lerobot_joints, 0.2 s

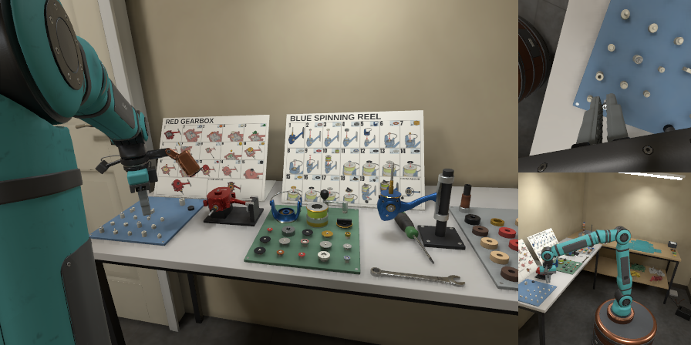R joints -32 7 104 0 69 84, 613 338 77, 0 0 -100, 79 61 0, 7. Base. Camera -18 -216 430, 89 31 -33, 31 -95 -7
{"j1.pos": -31.5, "j2.pos": 6.9, "j3.pos": 104.1, "j4.pos": -0.2, "j5.pos": 68.8, "j6.pos": 83.9, "grip.pos": 7, "forward.pos": 0.0, "left.pos": 0.0, "turn_left.pos": 0.0}

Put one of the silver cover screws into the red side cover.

{"j1.pos": -26.3, "j2.pos": 8.2, "j3.pos": 100.4, "j4.pos": -0.3, "j5.pos": 71.3, "j6.pos": 78.6, "grip.pos": 4, "forward.pos": 0.0, "left.pos": 0.0, "turn_left.pos": 0.0}
